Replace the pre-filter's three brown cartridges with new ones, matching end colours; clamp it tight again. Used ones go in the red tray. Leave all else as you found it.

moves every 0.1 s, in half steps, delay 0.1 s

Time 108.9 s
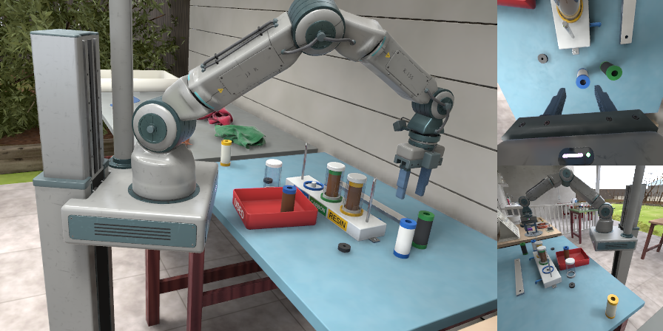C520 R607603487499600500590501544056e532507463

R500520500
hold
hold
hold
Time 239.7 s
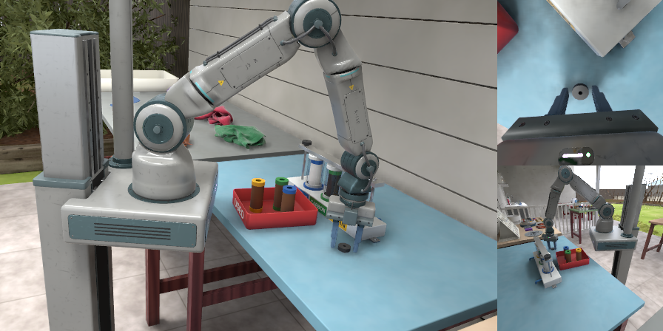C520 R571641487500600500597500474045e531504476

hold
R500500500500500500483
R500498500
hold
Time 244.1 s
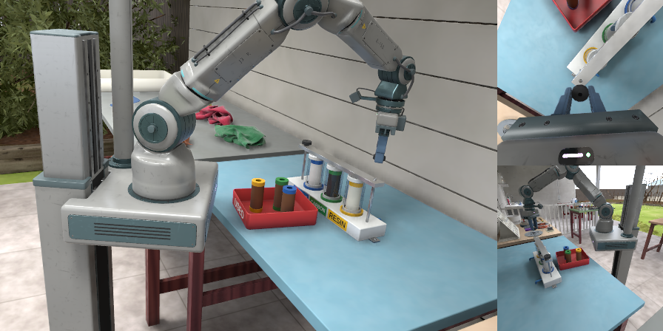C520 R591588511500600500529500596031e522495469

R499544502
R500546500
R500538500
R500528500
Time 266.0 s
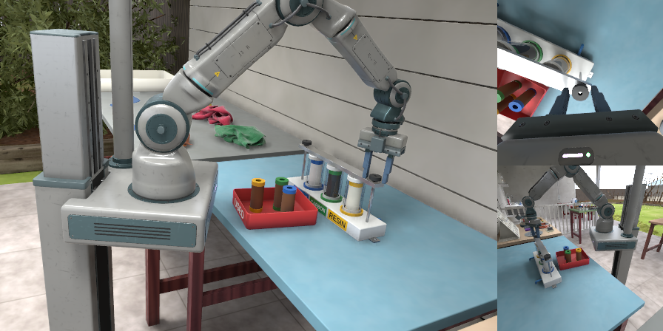C520 R591601511500600500588500452042e522495485

R500500500502380501500
R500500500502380501500
R500500500501380498500
R500500500501380498500
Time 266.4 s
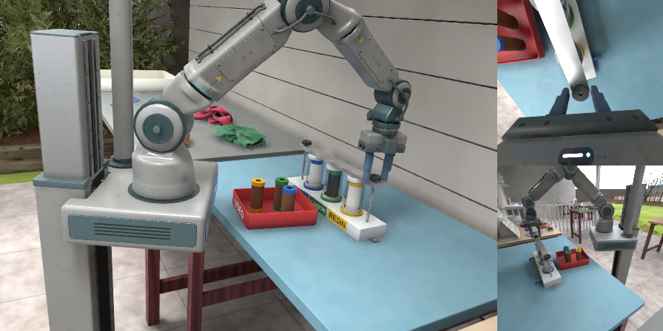C520 R591601511500600500591500542042e525497476

R499500502501380498500
R500500500502380501500
R500500500502380501500
R500500500502380501500
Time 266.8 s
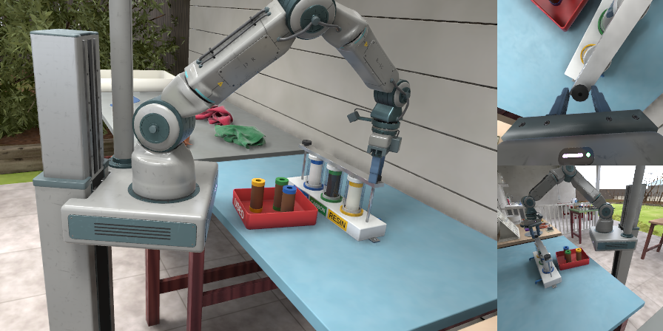C520 R591601511500600500539500592042e526499471

R500500500501388498500
R500500500501426498500
hold
hold
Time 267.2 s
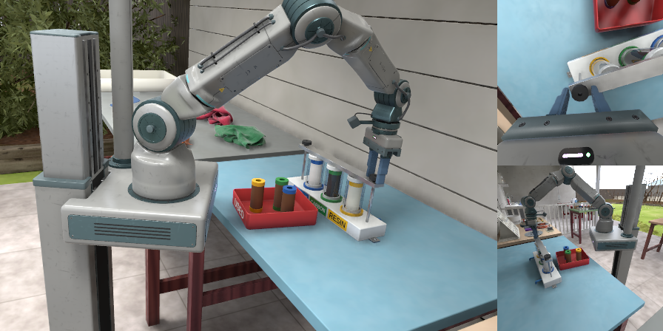C520 R591601511500600500476500597042e528502464

R500500500500500500480
hold
hold
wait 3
R500500500500546500500
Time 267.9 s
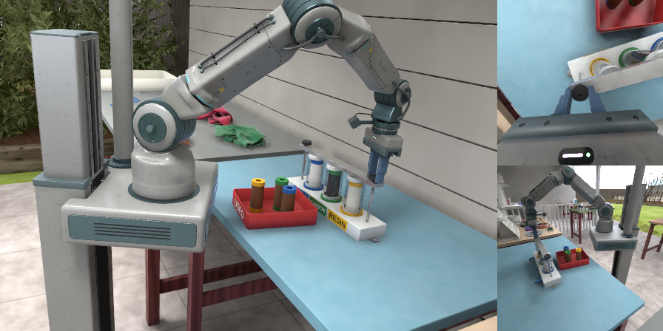C520 R591601511500600500476500597031e529503464

R500500500500592500500
R500500500499618502500
R500500500499618502500
R500500500499618502500
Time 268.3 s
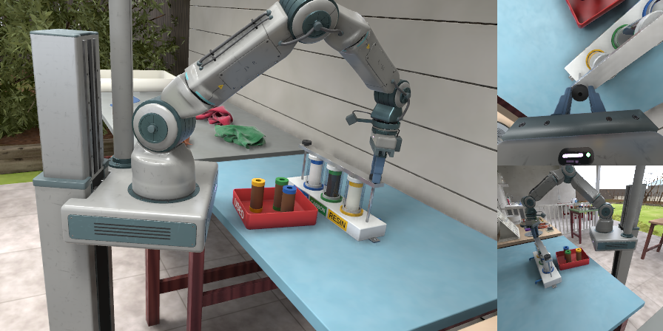C520 R591601511500600501525499597031e527500469

R500500500497618500500
R500500500497618500500
R500500500499618502500
R498500499499618502500
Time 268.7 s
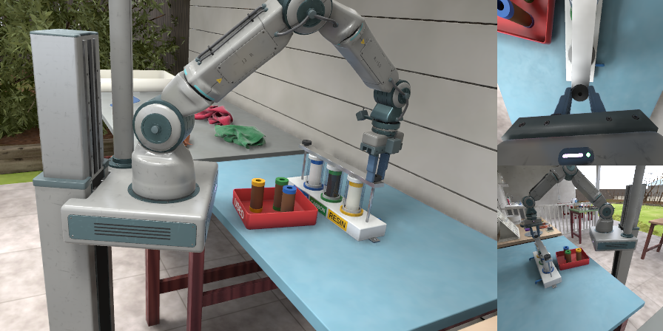C520 R591601511500600501588499548031e525497476

R498500499498618503500
R498500499498618503500
R498500499499614502500
R498500499499590502500
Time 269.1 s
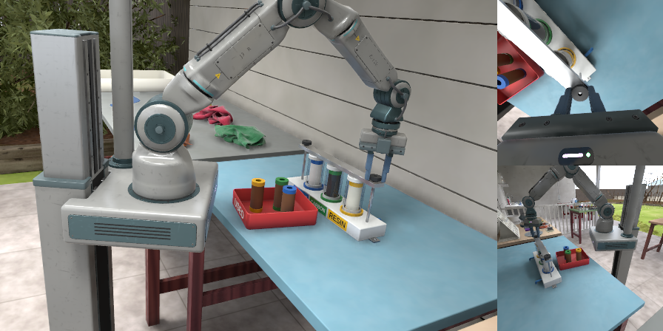C520 R591601511500600500595500469031e523495483

R498500499499562502500
R500500500500488500500
hold
hold
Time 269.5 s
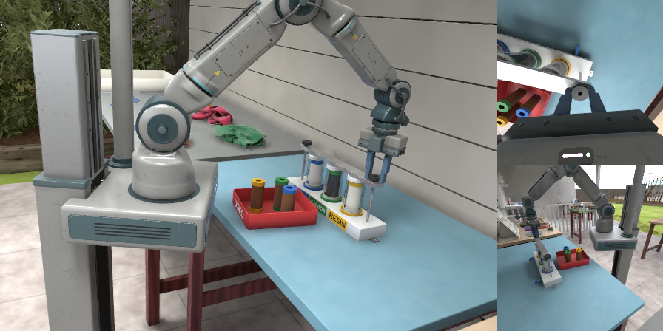C520 R591601511500600500577500436031e522494486

hold
hold
R500500500500512500500
R500500500500524500500
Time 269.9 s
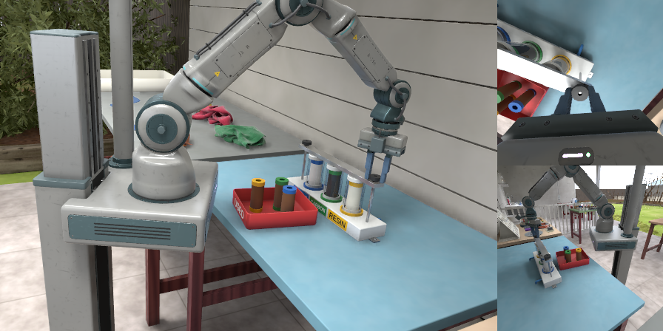C520 R591601511500600500582500442031e522494486

R500500500500524500500
hold
hold
R500500500500504500514
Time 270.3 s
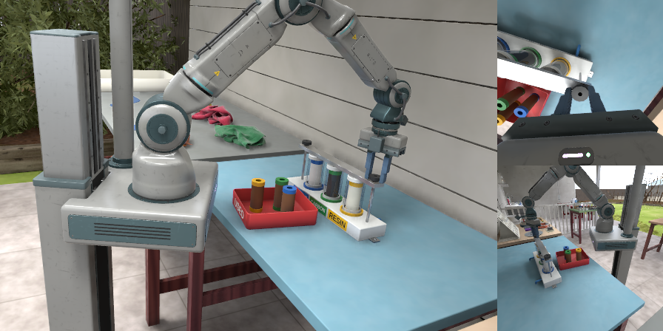C520 R591602511501600500575500434031e522494487

hold
hold
hold
hold
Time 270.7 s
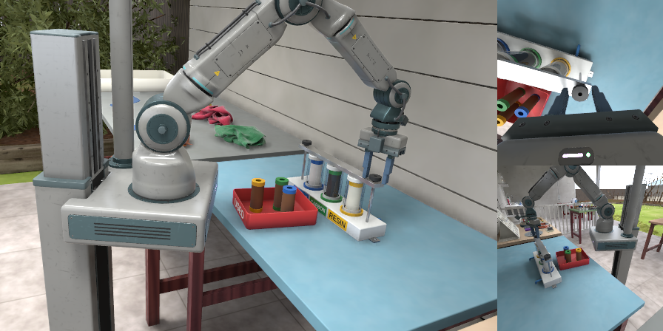C520 R591602511501600500574500433045e522494487

hold
R498486499
R499472502
R493454512
R484446530
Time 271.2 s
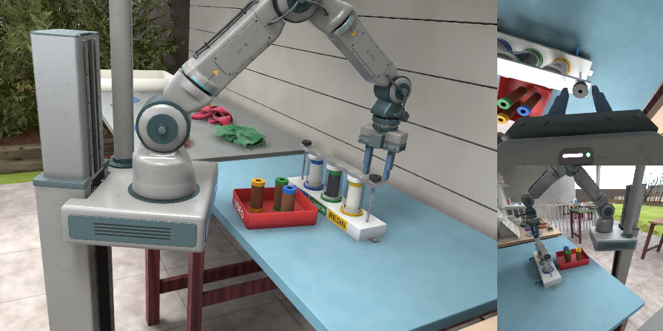C520 R591598512501600500574500433045e520493487

R468446559
R457454583
R450464598
R447470601
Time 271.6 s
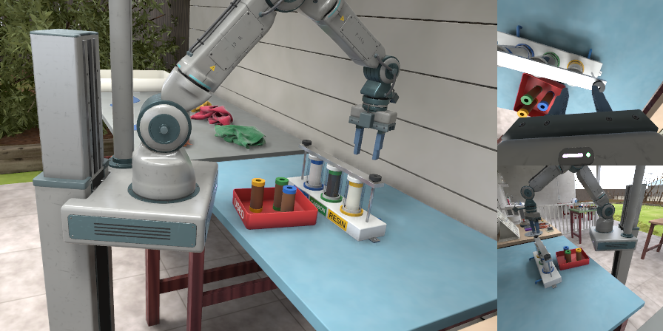C520 R584588524501600500574500433045e514489490

R445476602
R446482603
R445484604
R446486603
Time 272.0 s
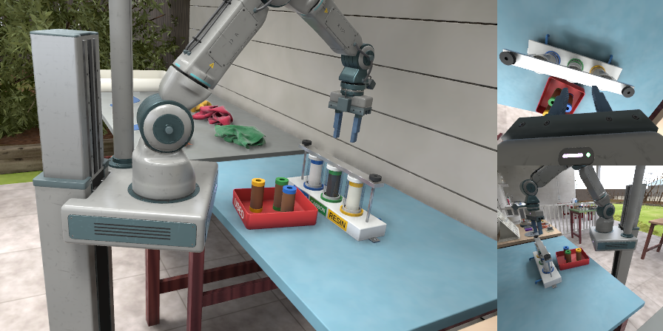C520 R574583545501600500574500433045e509486498

R446488603
R445490604
R445494604
R447500601
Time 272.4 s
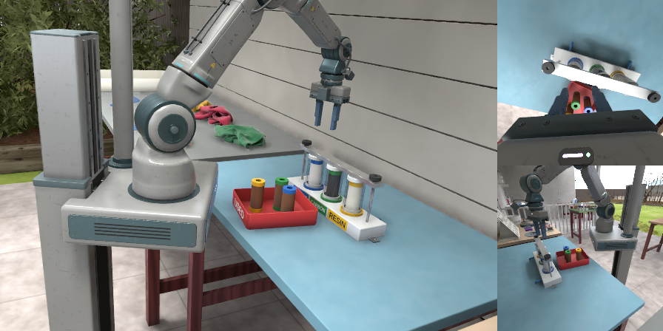C520 R563581567501600500574500433045e506487507

R456510585499500502500
R465518567
R480524538500500500500
R492524517
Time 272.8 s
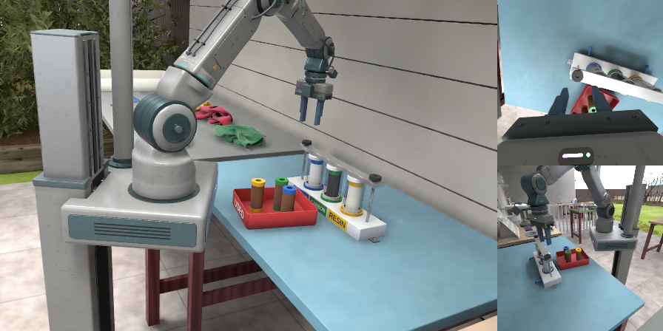C520 R554583583500600500574500433045e505491517

R499516502
hold
hold
hold
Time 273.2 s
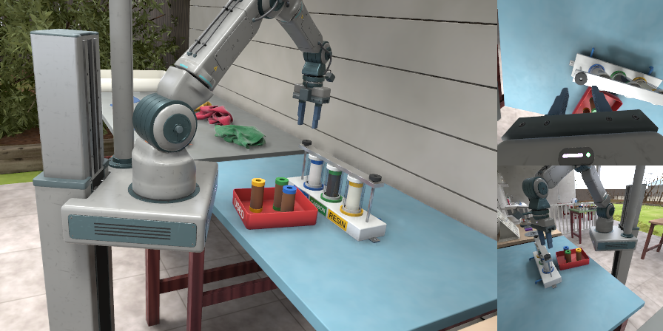C520 R554586584500600500574500433045e506492519

R503510500500498500500
R506520502500496500500
R508538503500492500500
R508550503500490500500
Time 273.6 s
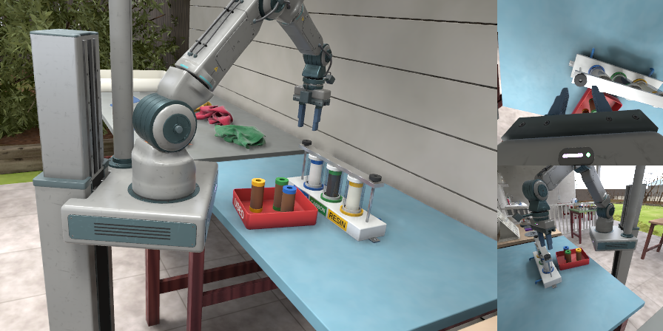C520 R554588584500600500575500434045e506493519

R504554501500490500500
R503548500500490500500
R501536498
R500526500500494500500
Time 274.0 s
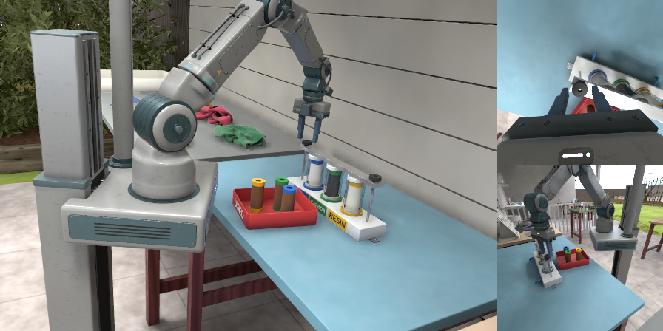C520 R555599584500600500580500440045e510497521

R500514500
hold
hold
R498498499500500500477
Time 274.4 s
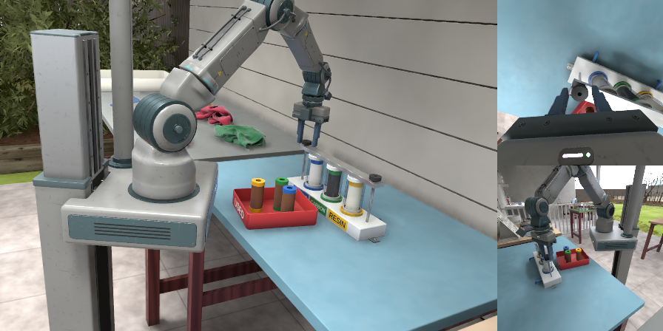C520 R555601584500600500581500441045e511499522

hold
hold
hold
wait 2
R501500498500524500500
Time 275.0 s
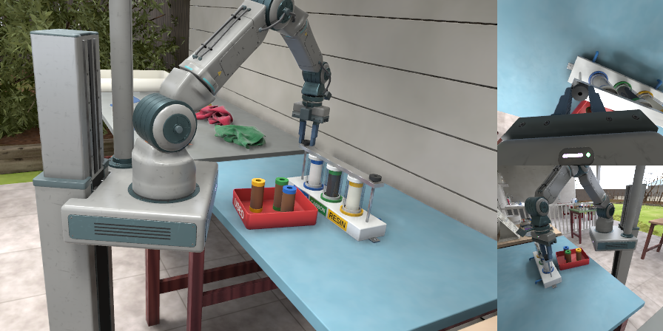C520 R555601584500600500581500441031e511499522

R501500498500548500500
R501500498500562500500
R500500500500482500500
hold
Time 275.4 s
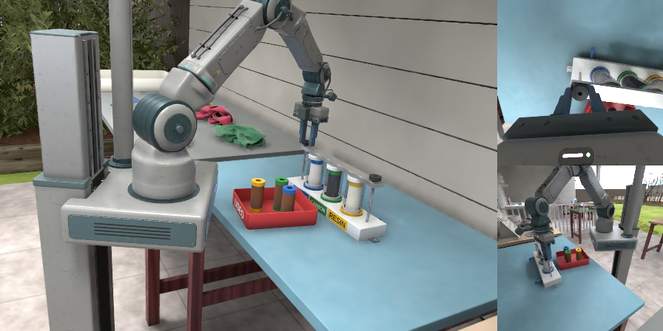C520 R555601584500600500563500422032e509498524

hold
hold
hold
R500500500500514500500
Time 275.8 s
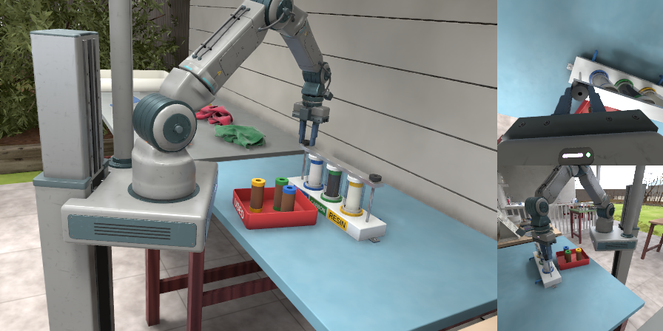C520 R555601584500600500577500437031e511498523

R500500500500528500500
R500500500500526500500
hold
R498500499500506500500
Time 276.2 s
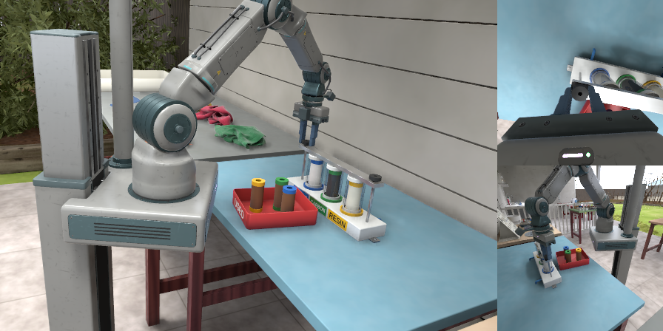C520 R555601585500600500570500428031e510498523

hold
hold
R500500500500512500500
R500500500500518500500
hold
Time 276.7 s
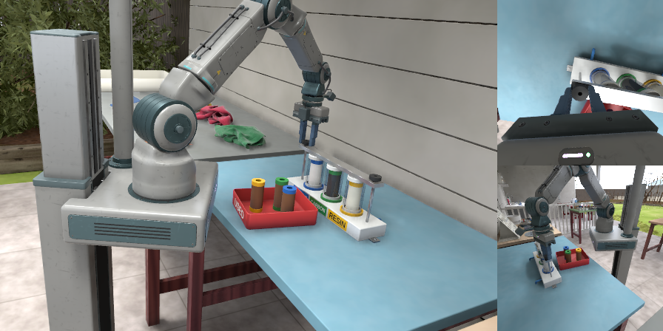C520 R555601584500600500568500427031e510498523

R500500500500508500500
hold
hold
R498500499500510500500
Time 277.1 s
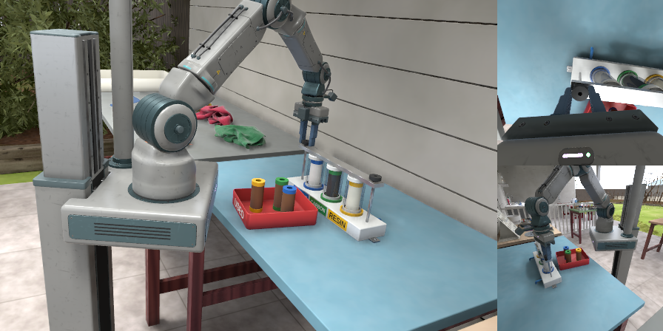C520 R555601585500600500564500423031e509498524

R498500499500516500500
R500500500500514500500
hold
R500500500500504500500
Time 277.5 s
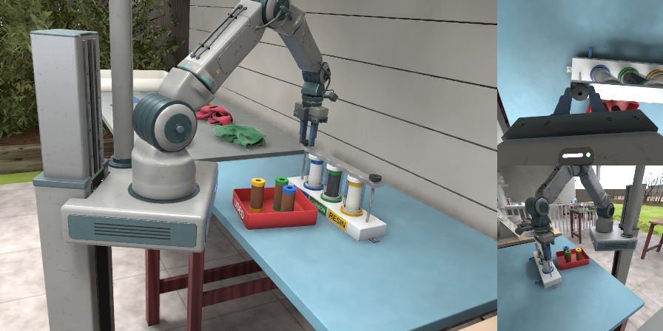C520 R555601584500600500559500419031e509498524

hold
hold
R500500500500502500513
hold
hold
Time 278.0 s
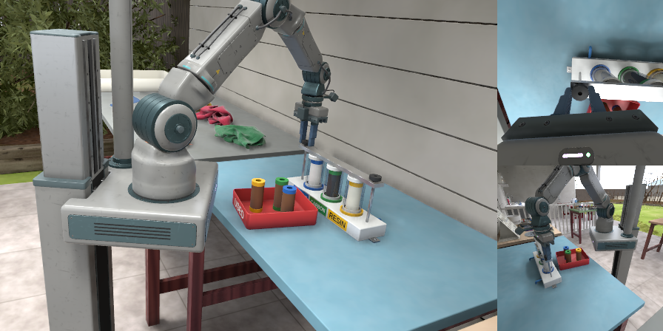C520 R555601584500600500558500418043e509498524

hold
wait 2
R501488498
R501472498
R498446499
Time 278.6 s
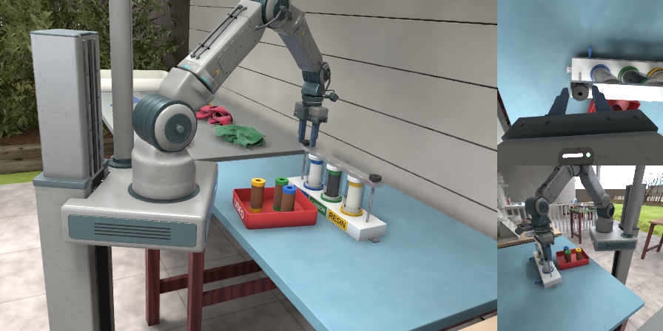C520 R555600584500600500557500418044e508497524

R492428494500500500536
R479416478
R462420457
R445436438
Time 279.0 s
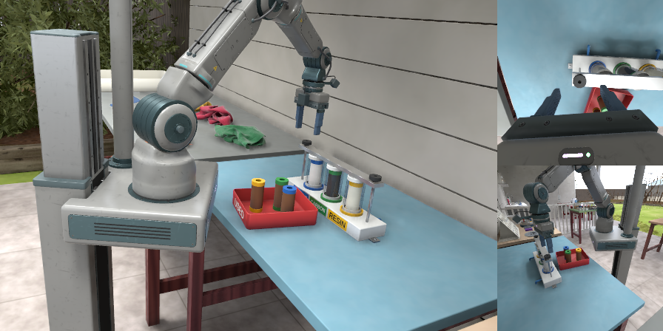C520 R553588583500600500557500418080e504492520

R435454428
R435472428
R440482434
R455492451
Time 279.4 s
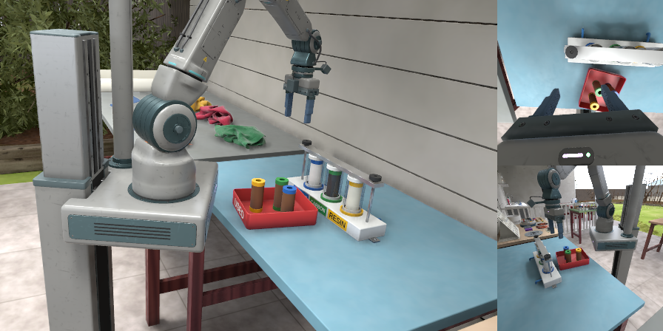C520 R541577570501600500557500418080e492480508

R471496469
R488500486
hold
hold
